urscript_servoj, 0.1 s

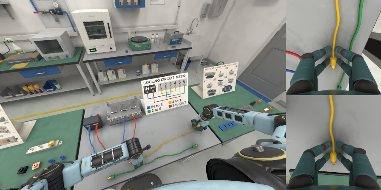R joints 24 79 -64 82 83 -50 -6, 345 -519 15, 0 0 -100, 99 15 0, 10, tips 18 -12 131, 19 14 131, -19 15 131, -19 -15 131. L joints 34 15 -87 99 35 -86 94, 267 -21 15, 0 0 -100, -99 -16 0, 9, tips 19 12 131, 19 -13 131, -19 -15 131, -19 15 132. Torso joints 834. Base. Camera 130 -24 716, 67 -19 -71, -27 -96 0
servoj([0.4195, 1.3736, -1.1181, 1.4270, 1.4549, -0.8670, -0.1007]) # right
rq_move(233) # right
set_thumb([0.018, -0.012, 0.131]) # right
set_index([0.019, 0.014, 0.131]) # right
set_middle([-0.019, 0.015, 0.131]) # right
set_ring([-0.019, -0.015, 0.131]) # right
servoj([0.5908, 0.2643, -1.5267, 1.7344, 0.6045, -1.5091, 1.6398]) # left
rq_move(235) # left
set_thumb([0.019, 0.012, 0.131]) # left
set_index([0.019, -0.013, 0.131]) # left
set_middle([-0.019, -0.015, 0.131]) # left
set_ring([-0.019, 0.015, 0.132]) # left
set_torso([0.834])
set_base([0.000, 0.000, 0.0000])

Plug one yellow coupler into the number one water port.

servoj([0.4201, 1.3726, -1.1179, 1.4254, 1.4556, -0.8679, -0.1019]) # right
rq_move(250) # right
set_thumb([0.018, -0.007, 0.131]) # right
set_index([0.019, 0.011, 0.131]) # right
set_middle([-0.019, 0.016, 0.131]) # right
set_ring([-0.019, -0.016, 0.131]) # right
servoj([0.5897, 0.2657, -1.5272, 1.7316, 0.6031, -1.5030, 1.6380]) # left
rq_move(254) # left
set_thumb([0.019, 0.007, 0.131]) # left
set_index([0.019, -0.009, 0.131]) # left
set_middle([-0.019, -0.016, 0.131]) # left
set_ring([-0.019, 0.016, 0.130]) # left
